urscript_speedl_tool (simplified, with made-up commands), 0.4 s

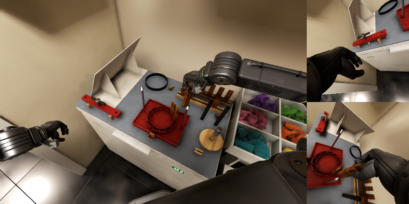R 144 419 377, 6 100 1, -48 2 88, 9, tips 12 26 104, 21 47 106, 5 49 105, -8 36 47, -18 35 43. L -363 529 233, 0 100 0, 11 0 -99, 14, tips 12 -26 104, 20 -53 105, 6 -53 106, -9 -33 56, -18 -33 50. Base. Head -17 52. Camera 722, 0 79 61, 100 0 0

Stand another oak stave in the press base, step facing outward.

right: speedl(in_tool([0.111, -0.007, 0.196, -0.06, -0.16, -0.05]), a=5)
right: rq_move(255)
right: set_thumb([0.000, 0.000, 0.000])
right: set_index([0.000, 0.000, 0.000])
right: set_middle([0.000, 0.000, 0.000])
right: set_ring([0.000, 0.000, 0.000])
right: set_little([0.000, 0.000, 0.000])
left: speedl(in_tool([-0.001, -0.001, 0.000, 0.00, 0.00, 0.00]), a=5)
left: rq_move(208)
left: set_thumb([0.000, 0.000, 0.000])
left: set_index([0.000, 0.000, 0.000])
left: set_middle([0.000, 0.000, 0.000])
left: set_ring([0.000, 0.000, 0.000])
left: set_little([0.000, 0.000, 0.000])
set_base([0.000, 0.000, 0.000])
set_head([0.00, 0.00])
